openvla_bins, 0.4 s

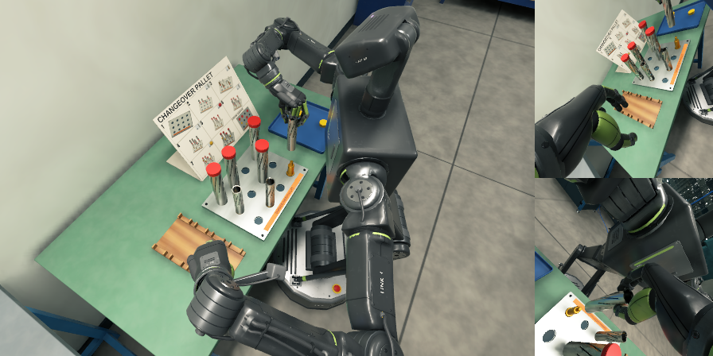R 84 -185 945, 6 75 66, 93 20 -31, 24, tips 15 25 124, 23 64 125, 6 65 126, -10 43 56, -22 42 51. L -96 201 638, 0 55 83, 35 78 -52, 52, tips 15 -14 124, 24 -80 125, 6 -80 125, -10 -40 66, -22 -39 59. Base. Camera 977, 0 -56 -83

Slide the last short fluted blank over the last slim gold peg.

133 159 156 128 123 120 25 128 128 128 128 128 128 128 128 128 128 128 128 128 128 128 128 127 128 128 128 128 138 128 128 128 128 128 128 128 128 128 128 128 128 128 128 128 128 128 128
